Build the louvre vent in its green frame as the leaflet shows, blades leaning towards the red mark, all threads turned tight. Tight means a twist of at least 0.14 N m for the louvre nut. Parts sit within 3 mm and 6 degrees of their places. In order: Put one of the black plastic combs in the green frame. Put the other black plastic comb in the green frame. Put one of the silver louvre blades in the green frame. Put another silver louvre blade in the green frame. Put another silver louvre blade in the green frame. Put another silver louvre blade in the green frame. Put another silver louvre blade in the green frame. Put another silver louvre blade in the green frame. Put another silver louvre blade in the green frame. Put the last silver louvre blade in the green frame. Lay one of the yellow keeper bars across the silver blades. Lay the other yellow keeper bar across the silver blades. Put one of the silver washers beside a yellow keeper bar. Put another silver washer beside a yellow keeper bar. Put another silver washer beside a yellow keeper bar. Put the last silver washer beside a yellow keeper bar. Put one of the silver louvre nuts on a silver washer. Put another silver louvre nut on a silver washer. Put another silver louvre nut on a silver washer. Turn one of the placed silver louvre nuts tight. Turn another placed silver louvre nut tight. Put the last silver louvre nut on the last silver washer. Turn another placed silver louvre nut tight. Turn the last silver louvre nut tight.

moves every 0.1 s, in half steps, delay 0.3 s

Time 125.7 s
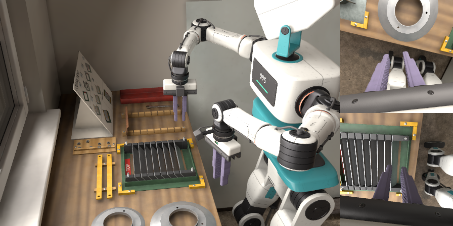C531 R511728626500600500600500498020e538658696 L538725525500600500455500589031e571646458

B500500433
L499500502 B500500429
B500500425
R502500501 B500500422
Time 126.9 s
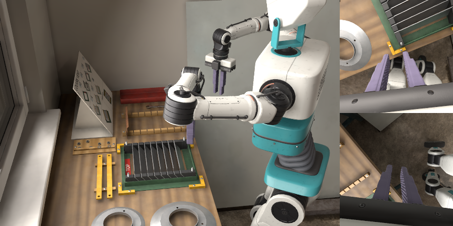C531 R558728680500600500578500437020e618658720 L519725584501600500518500598031e506646508

B500500430
B500500435
B500500440
B500500446
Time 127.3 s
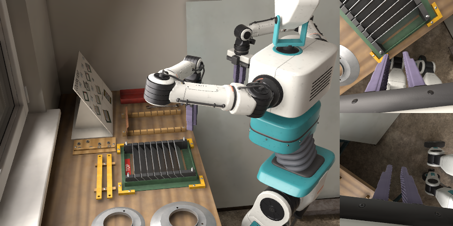C531 R582728691500600500561500421020e650658715 L521725606501600500541500591031e491646535

B500500452
R497500501 B500500458
L499500497 B500500465
B500500473
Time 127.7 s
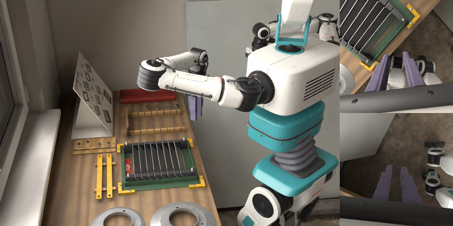C531 R603728695500600500545500411020e678658704 L528725624501600500558500582031e484646564

B500500481
B500500488
R498500499500498500500 B501500495
B508500499
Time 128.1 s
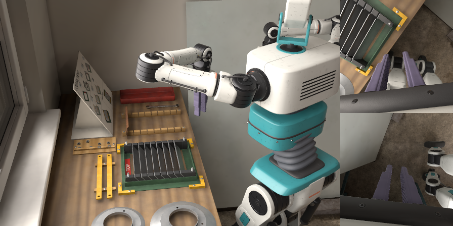C531 R613728696500600500537500407020e688658698 L531725631501600500565500576031e483646575

B520500501
B533500500
B544500500
B553500499
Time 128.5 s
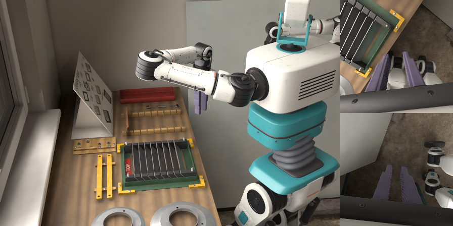C531 R612728699500600500537500407020e687658701 L530725635500600500565500576031e480646579

B559500499
B562500500
B561500500
B557500500
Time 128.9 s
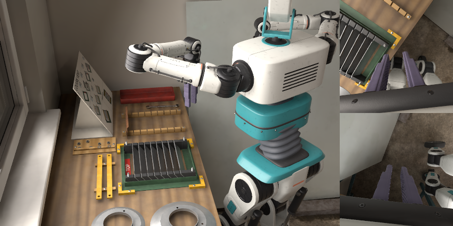C531 R602728715500600500537500407020e679658714 L520725651500600500565500576031e472646592

B551500500
B542500500
B531500499
B518500500
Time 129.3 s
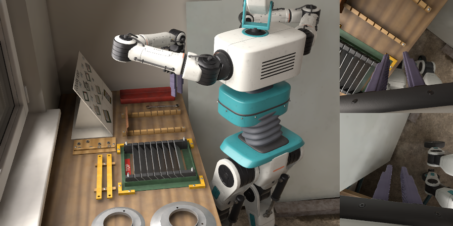C531 R586728740500600500537500407020e662658741 L504725676501600500565500576031e455646620

hold
B500500504
B499500509
B500500516
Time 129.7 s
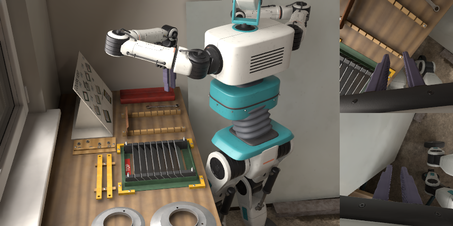C531 R581728748500600500537500407020e657658749 L500726684501600499565500576031e450646628

B501500522
L498500499 B501500527
B500500533
B500500539
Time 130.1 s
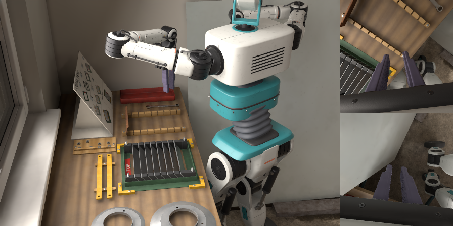C531 R578728747500600500540500408020e654658751 L498725680501600500563500578031e451646624

R498500499 B500500544
R497500501 B500500548
B500500553
L501500498 B501500558
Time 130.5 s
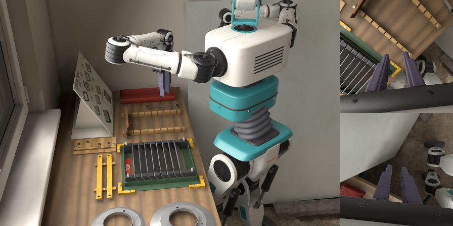C531 R564728745500600500551500414020e637658759 L493725669501600500552500585031e453647606

B500500563
L498500499 B500500566
B500500570
B500500573
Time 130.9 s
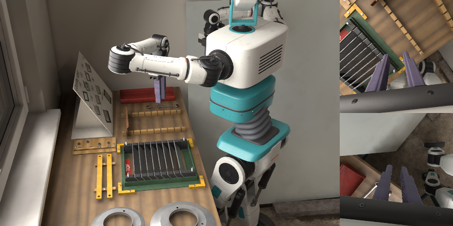C531 R547728741500600500564500423020e621658765 L489725655501600500539500592031e458647590

L500500500 B500500576
B500500578
B500500580
R498500499 B500500582
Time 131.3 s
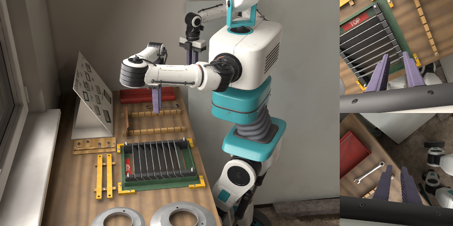C531 R522728729500600500581500441020e584658771 L486725631501600500515500599031e475647558

B500500583
B500500584
B500500585
B500500585
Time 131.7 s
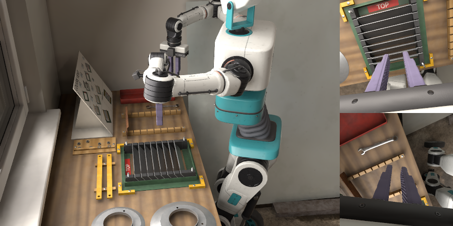C531 R500728711500600500593500463020e550658767 L490725607501600500490500600031e497647533

B500500584
B500500583
B500500581
B500500580
